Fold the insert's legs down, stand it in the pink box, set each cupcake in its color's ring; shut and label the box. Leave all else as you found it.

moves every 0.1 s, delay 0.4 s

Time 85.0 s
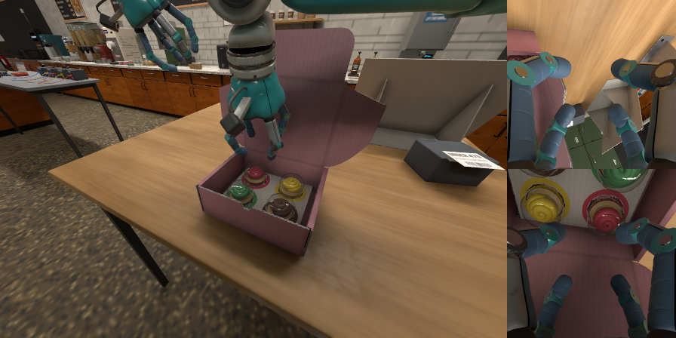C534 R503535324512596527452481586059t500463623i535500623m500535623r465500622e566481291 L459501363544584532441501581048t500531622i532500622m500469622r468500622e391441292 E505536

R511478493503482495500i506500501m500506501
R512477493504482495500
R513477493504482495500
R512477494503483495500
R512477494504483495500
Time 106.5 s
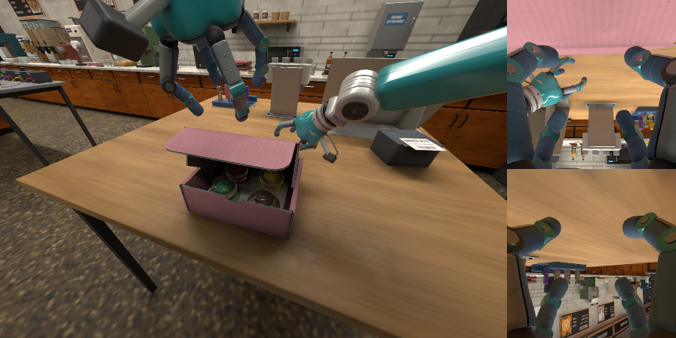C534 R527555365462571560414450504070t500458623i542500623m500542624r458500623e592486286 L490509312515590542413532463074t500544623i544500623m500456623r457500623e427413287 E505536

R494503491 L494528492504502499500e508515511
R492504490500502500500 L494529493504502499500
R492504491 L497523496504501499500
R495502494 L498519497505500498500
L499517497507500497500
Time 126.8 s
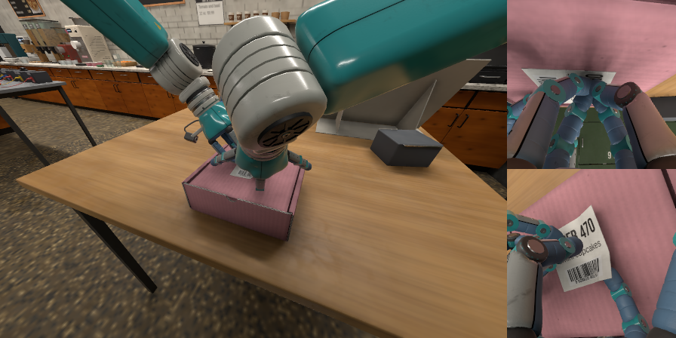C534 R503546321504576565495565424030t500481623i591500613m500524623r407500612e568478292 L494547333558580485464542583000t500504623i507500623m500495624r493500624e426454305 E505536

Rm500495499
R501498495m500495499
Rm500496499
Rm500496499
R500498497
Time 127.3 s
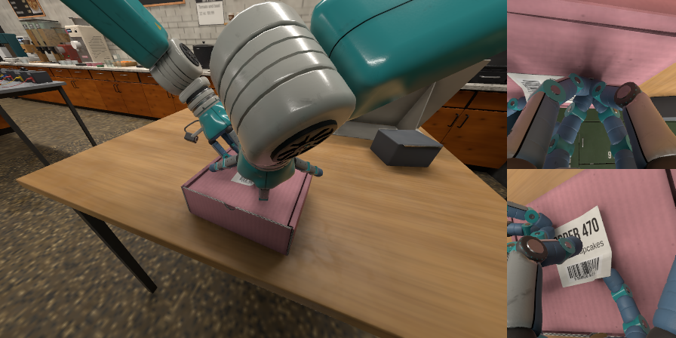C534 R504545315504576565495565424030t500480623i596500609m500524623r408500612e569479292 L494547333558580485464543583000t500504623i507500623m500495624r493500624e426454305 E505536

R500498495m500497499
R499499492
R499499492m500500501
R499499493m500501501 L497504501
R500499496
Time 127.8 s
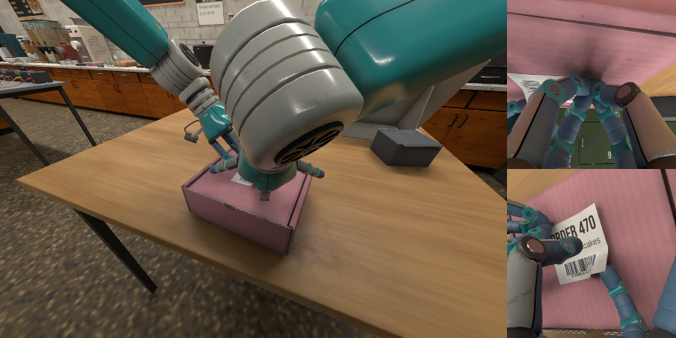C534 R505545314504576565495565424026t500480623i596500609m500520623r407500612e569479292 L494547333558580485464542583000t500504623i507500623m500495624r493500624e426454305 E505536

Rm500501500
hold
hold
hold
hold
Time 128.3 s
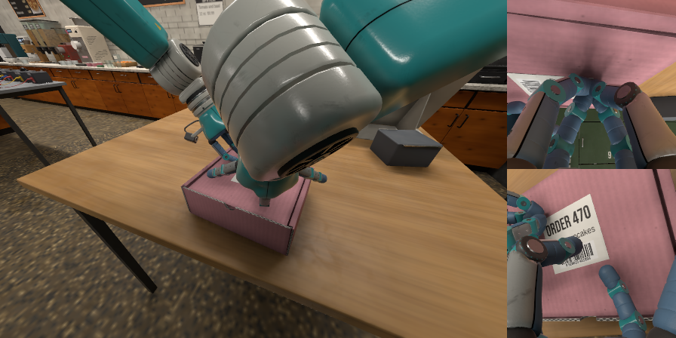C534 R504545310504576565496565424025t500480623i596500609m500519623r407500612e568479292 L494547333558580485464542583000t500504623i507500623m500495624r493500624e426454305 E505536

R499500501
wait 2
R514490496t500498500m500502500 L500492492500501501500
R528481492t500495500m500505500 L503484484500502501500t500491495i486500492m500516491r515500491
R537479491t500490500m500510500 L505492481t500500498i496500496m500503496r504500496
R540481491t500496500m500504500 L502508482t500509499i506500499m500492499r494500499
R541483493t500491500m500510500 L499509489t500511500i508500500m500489500r492500500
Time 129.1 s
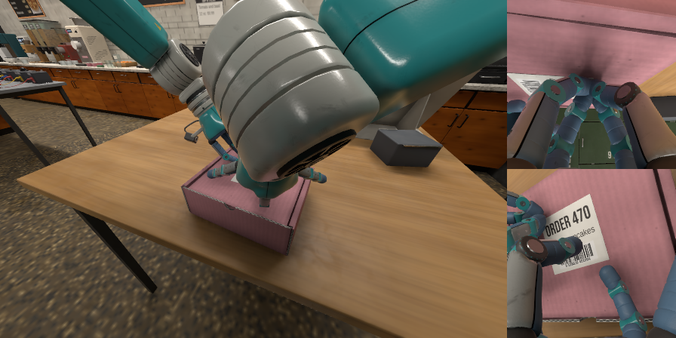C534 R504545310504576565496565424026t500480623i596500609m500520623r407500612e568479292 L494547333558580485464542583000t500504623i507500623m500495624r493500624e426454305 E505536

R543484495t500486500m500515500 L499501496r493500500
R545484494 L497491494m500494501
R542485494t500492500 L495486489t500506501
R525491496 L495496487t500502500
L495509488i501500500
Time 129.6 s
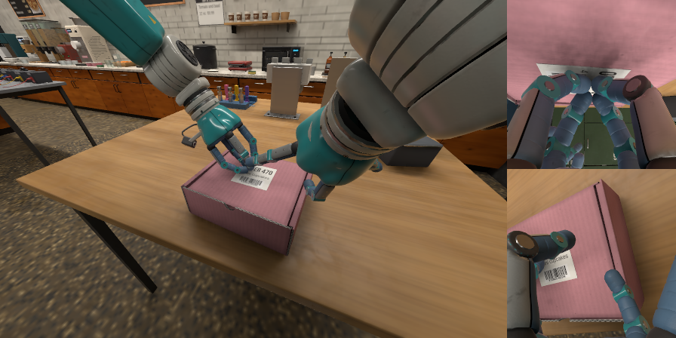C534 R524535306503576564496564424042t500472623i596500609m500528623r407500612e588470290 L495547325558580484465542584007t500510622i512500622m500490623r488500623e426451304 E505536

R500499500 L496510493t500499500
L499502497
L505492495
L510486494t500502501
L513496494
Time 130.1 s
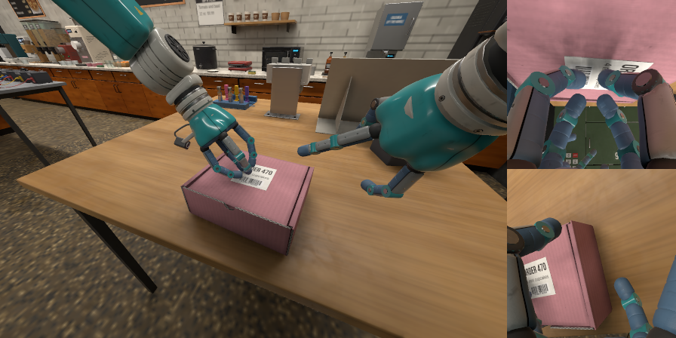C534 R540530304503577564495564424069t500459623i596500609m500541623r407500612e605464283 L493546320557580484465542584020t500517623i516500623m500484624r484500623e423448304 E505536

L512510495
L507510497
L503501499
L503492503
L504486508
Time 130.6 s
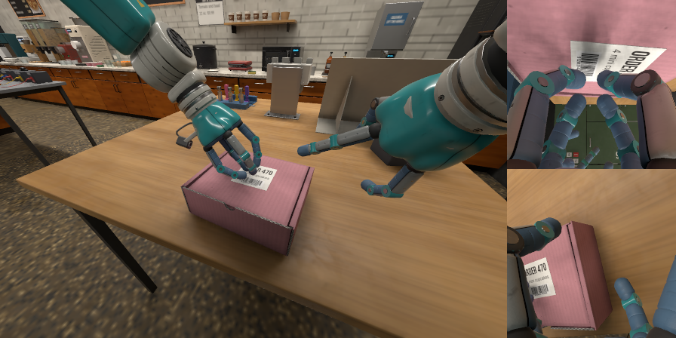C534 R540530304504577564495564424069t500459623i596500609m500541623r407500612e605464283 L496544318557580484465542584019t500516623i516500623m500484624r484500623e425446304 E505536

L505496511
L505509511
L503510506
L501501502
L505492497
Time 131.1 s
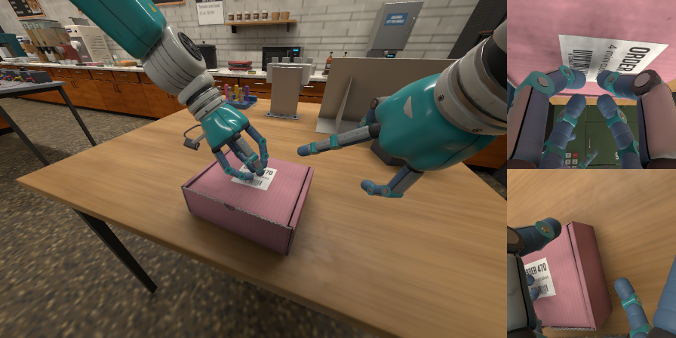C534 R540530304504577564495564424069t500459623i596500609m500541623r407500612e605464283 L499544319557580484465542584019t500516623i516500623m500484624r484500623e427447304 E505536

L510486495t500504502
L512496494t500501500
L511509494
L507509496
L502501498
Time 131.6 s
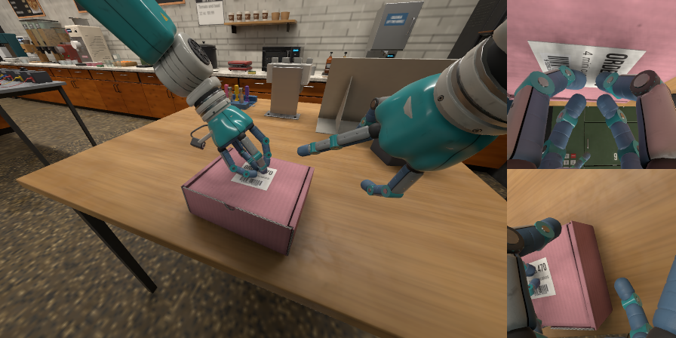C534 R540530304504577564495564424069t500459623i596500609m500541623r407500612e605464283 L501546322557580484465542584018t500515623i516500623m500484624r484500623e430449304 E505536

L498493493t500502501
L495487489t500502502
L494495487t500501501
L495509488
L497510492
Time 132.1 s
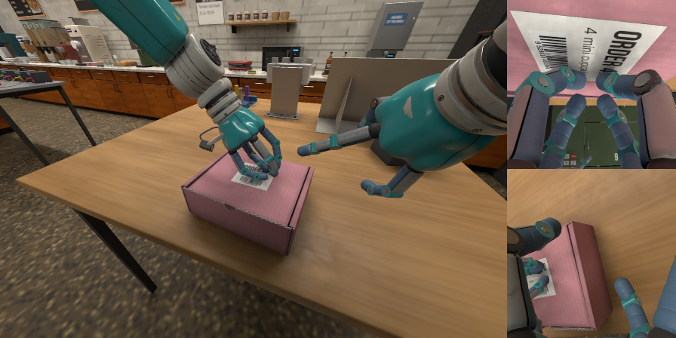C534 R540530304504577564495564424069t500459623i596500609m500541623r407500612e605464283 L506547320557580484465542584017t500515622i515500623m500484624r484500623e433450304 E505536

L499501497
L496489499500500499500i501500500
L491478501500498499500t500507501i505500500m500496499r496500500
L479477506500494498500t500513500i513500500m500487499r487500500
L466483509499491496500t500520500i520500500m500480500r480500500
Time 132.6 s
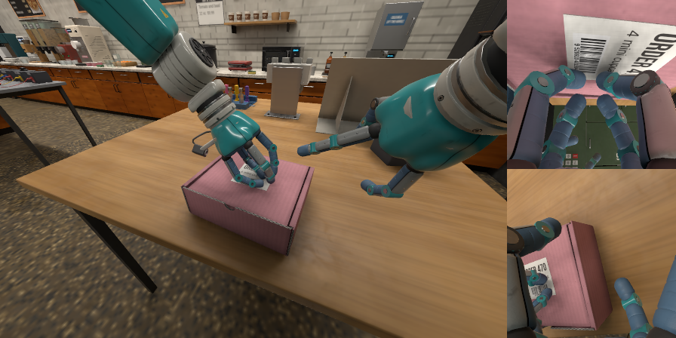C534 R540530304504577564495564424069t500459623i596500609m500541623r407500612e605464283 L503547315558580484465542584017t500515622i516500623m500484624r484500623e431448304 E505536

L458486511499490495500t500520500i521500500m500478500r478500500
L456487512500489495500
L457488512500489495500
L457488511500489495500
L457487511500490495500m500499500r499500500
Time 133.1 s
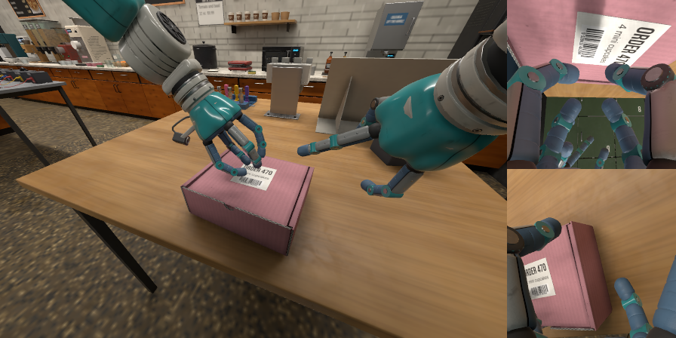C534 R540530304504577564495564424069t500459623i596500609m500541623r407500612e605464283 L497539317561579487461543581034t500525623i523500623m500477623r477500623e419443302 E505536

L457487512499490495500i501500500
L457488512499489495500
L460489511500489496500
L476492506500494498500
L492496501500498499500
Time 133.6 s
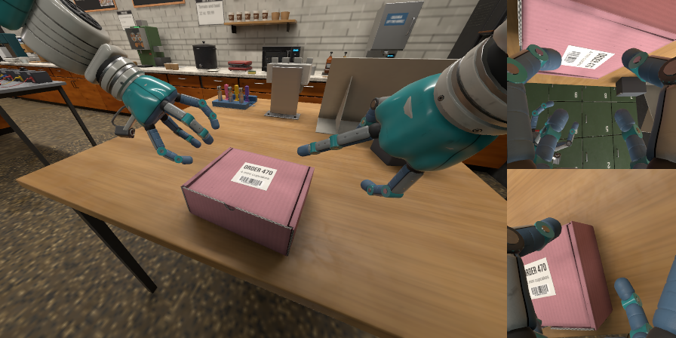C534 R540530304504577564495564424069t500459623i596500609m500541623r407500612e605464283 L471532325570571502448548571069t500542623i541500623m500459623r458500623e393442293 E505536

hold
L501499500
hold
hold
hold
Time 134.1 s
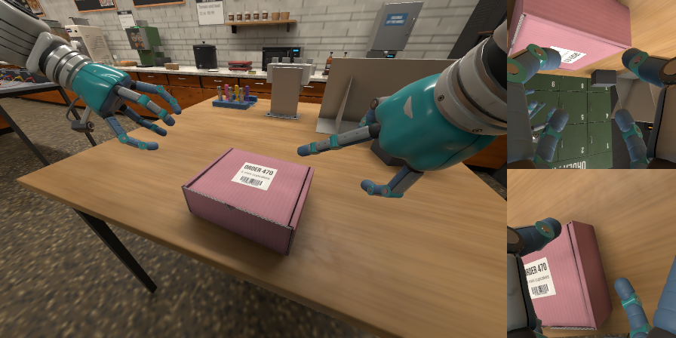C534 R540530304504577564495564424069t500459623i596500609m500541623r407500612e605464283 L455528330573567512442552563070t500542623i541500623m500458623r458500623e380443285 E505536

R500498498
hold
hold
hold
hold
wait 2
